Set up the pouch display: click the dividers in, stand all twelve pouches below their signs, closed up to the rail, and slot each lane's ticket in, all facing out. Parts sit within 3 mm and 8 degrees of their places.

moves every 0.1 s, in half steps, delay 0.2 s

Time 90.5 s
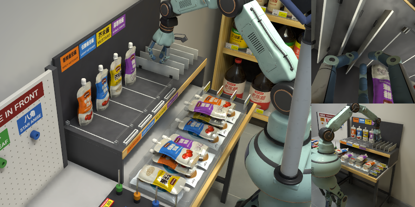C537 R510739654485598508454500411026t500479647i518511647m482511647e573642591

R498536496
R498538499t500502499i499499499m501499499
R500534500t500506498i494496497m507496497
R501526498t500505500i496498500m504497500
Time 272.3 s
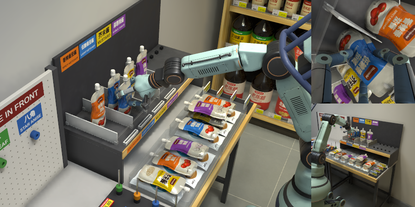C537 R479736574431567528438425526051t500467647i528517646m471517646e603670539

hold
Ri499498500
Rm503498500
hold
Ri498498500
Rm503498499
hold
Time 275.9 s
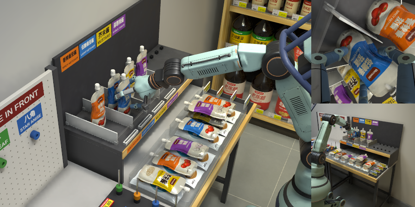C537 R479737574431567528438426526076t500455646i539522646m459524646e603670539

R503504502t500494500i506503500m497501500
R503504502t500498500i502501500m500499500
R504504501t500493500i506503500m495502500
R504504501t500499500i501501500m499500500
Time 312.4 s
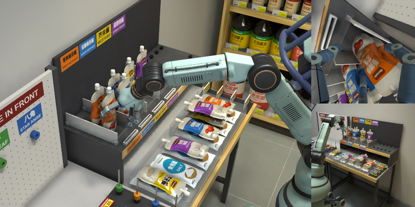C537 R474737548451584525426445539101t500442646i550529647m449529647e590678532

R522474486496500495500
R512486494498500496500
R504494498
hold
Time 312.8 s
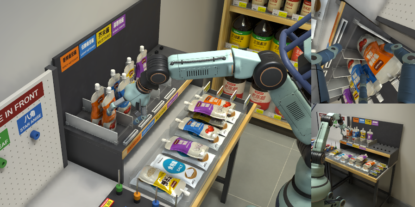C537 R480731545455586523424449540101t500442646i550529647m449529647e594675531

hold
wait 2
R497502500502500501500
R490510507504498505500
R481520513504498508500
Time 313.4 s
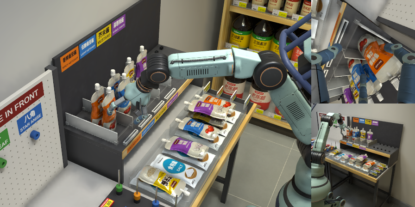C537 R480731545456587523423450540101t500442646i550529647m449529647e594675531

R474528518505498511500
R472530519505496514500
R474526518506496512500
R481522516506498509500t500502500i499500500
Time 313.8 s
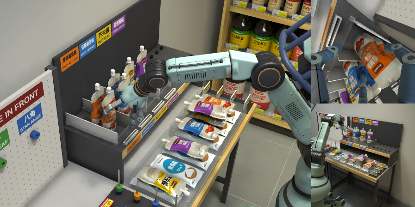C537 R475735548450583525426444537101t500442646i550529647m449529647e593676532

R489512509504498505500t500506500i495497500m505497500
R496502502t500505500i496498500m504498500
R497496500m504498500
R497496500i496498500m503498500
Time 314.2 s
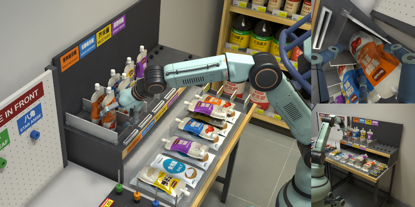C537 R472739551445579526429439534095t500445646i548528647m451528647e592677533

R497498500t500501500m504498500
R499498502t500502500i496497500m504498500
R499498502t500505500i496498500m504498500
R497498500t500505500i496497500m504497500
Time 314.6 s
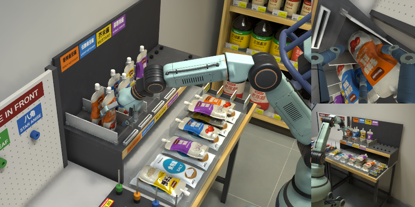C537 R471738551445579526429439534087t500447646i544526647m456526647e591677533

R497498500t500505500i496498500m504497500
R497498500t500505500i496498500m504497500
R499498502t500505500i496498500m505498500
R499498502t500505500i496498500m505498500
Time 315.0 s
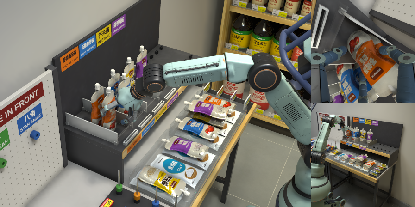C537 R471738551445579526429439534077t500453646i540523647m460523647e591678533

R497498500t500505500i496498500m505498500
R497498500t500505500i495498500m505498500
R497498500t500505500i495498500m505498500
R497498500t500505501i495498500m505498500
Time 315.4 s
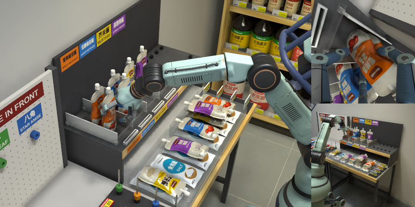C537 R470737551445579526429439534068t500459646i537521647m463521647e590678533

R496498502t500505500i495498499m505498499
Rt500504500i495497499m506498499
R499498502i495498500
Ri495498500
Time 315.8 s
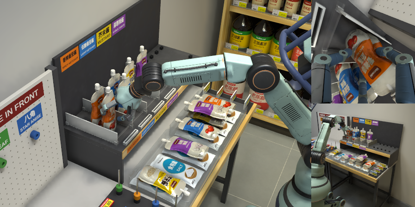C537 R469737552445579526429439534060t500465647i535519647m465519647e590678533

Rm505499500
Rt500503499i495499499m505499499
Rt500505499i493497498m508497498
Rt500501500i496499499m504500499
Rt500503499i492497498m508498498
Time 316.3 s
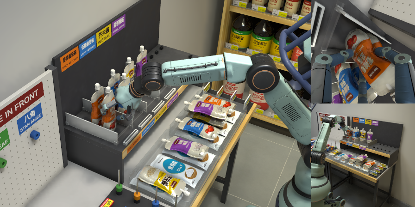C537 R469737552445579526429439534055t500468646i533518647m467517647e590679533

Rt500500501i496500499m504500499
Rt500497501i495500500m505500500
Rt500496501
Ri494500500m506500500
Rm507500500
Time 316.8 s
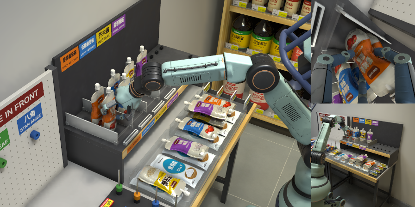C537 R469737552445579526429439534052t500470646i532516646m468516646e590678533

Ri493499499m508500499
Ri493499499
Ri492499499m508499499
Rm508499498
Rm508499498
Ri493500499m508499498
Ri492500498m508499498
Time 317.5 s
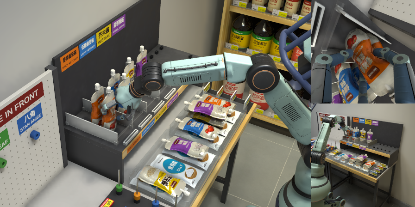C537 R469737552445579526429439534052t500467647i530517647m470517647e590678533

hold
R500498500t500497500i495501498m506501498
R500494500
R501492498t500498500m505501498
R500488497i495501499
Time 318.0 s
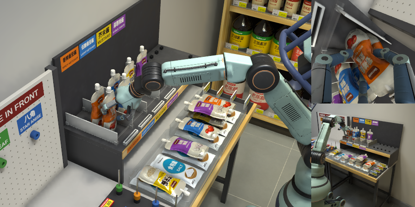C537 R469737552445579526429439534051t500466647i529517647m470516647e590679533

R500484497m505501499
R500488497
R500492497i495501499m506501499
Rm506501499
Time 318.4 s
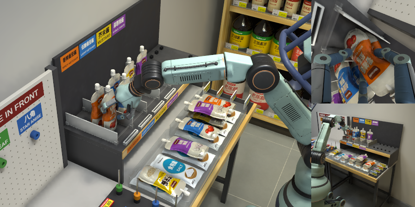C537 R469735551445579526428439534054t500464647i530518647m470517646e590678533

hold
R500498500m506501499
Ri495501499
hold
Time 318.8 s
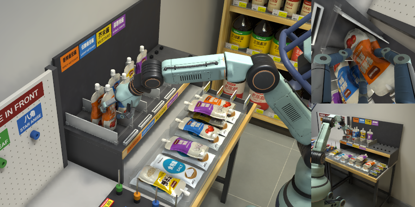C537 R469734551445579526428439534055t500464647i531518647m469518647e590678532

hold
hold
hold
hold
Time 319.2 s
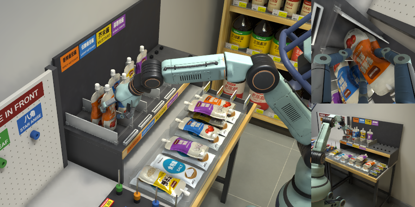C537 R469734551445579526428439534055t500464647i531518647m469518647e590679532

hold
hold
hold
hold
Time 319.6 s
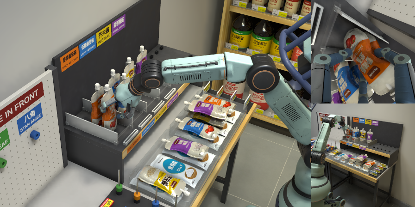C537 R469734551445579526428439534055t500464647i531518647m469518647e590679532

Ri495500499m505501498
hold
hold
hold
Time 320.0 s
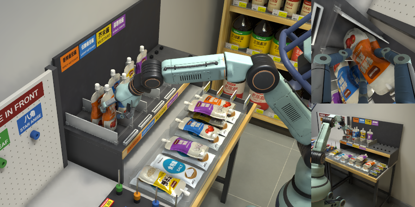C537 R469734551445579526428439534055t500464647i531518647m469518646e590679532

hold
Rm506500499
hold
R500498500500502503500
R499498502500506503500i496501499m506500500
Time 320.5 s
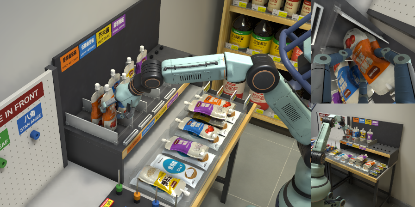C537 R469734551445579526428439534055t500464647i531518647m469518646e590679532

R497500500500506500500
R497504500500506500500
R497508500
R500510500500502500500i495500499
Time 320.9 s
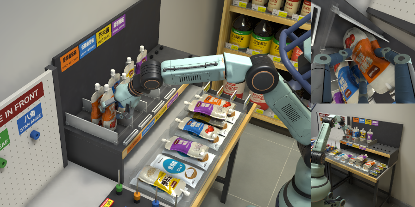C537 R468734551445579528430439536055t500464647i531518647m469518647e589679532

R500510500
R500508500
hold
R502504501m504500499
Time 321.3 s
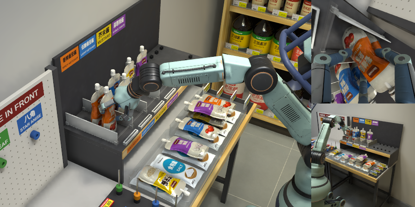C537 R468736551446579529431438537055t500464647i531519646m470518647e588680532

hold
Rm503499499
Ri496498500
hold
Rm503498499
Ri496497500
hold
Rm503499499
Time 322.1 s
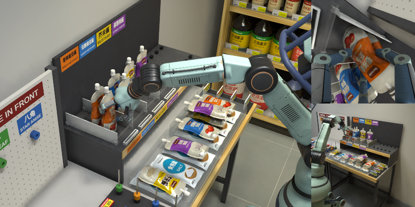C537 R468737551446579529431438537055t500464647i530519647m470519647e588680532

Ri497498499
hold
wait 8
R498498499
R498492499
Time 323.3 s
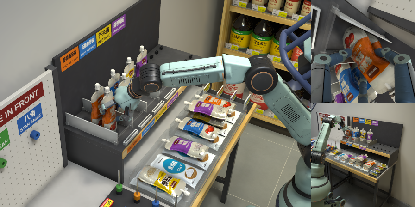C537 R468737551446579529431438537055t500464647i531518646m469518646e588680532

R498488503500502500500m503499500
R498486506m503499500
R497490508500502500500
R497496508i496501500
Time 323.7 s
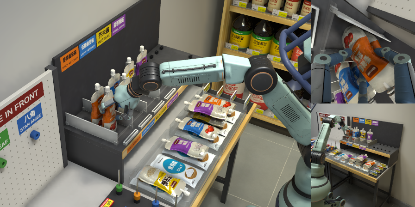C537 R468735552446579530431439538055t500464647i531516646m469517647e588680532

R498504506
R498508503500502500500m505501500
R499510502i496501499
R499510502i496501499m505501499
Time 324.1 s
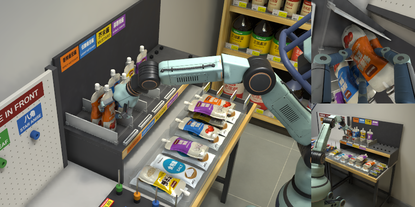C537 R467735553446579530431439539055t500464647i531517647m468517647e587681532

Rm504500499
R500504500
hold
hold
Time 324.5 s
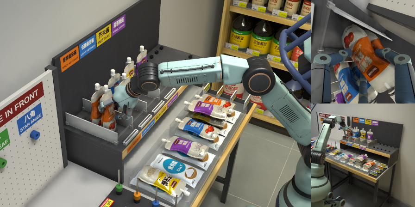C537 R467736553447579530431439539055t500464647i530519646m470519647e587681532

hold
Ri497499500m503498499
hold
Ri497498500
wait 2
Ri496498499
Rm502498499
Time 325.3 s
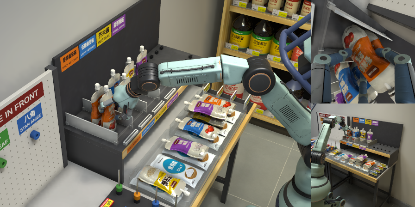C537 R467736553447579530431439539055t500464647i531518647m470518646e587681532

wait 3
Rm503499500
hold
hold
Ri497499500m503499500
hold
R500498500
R500494500
R499490502m503500500
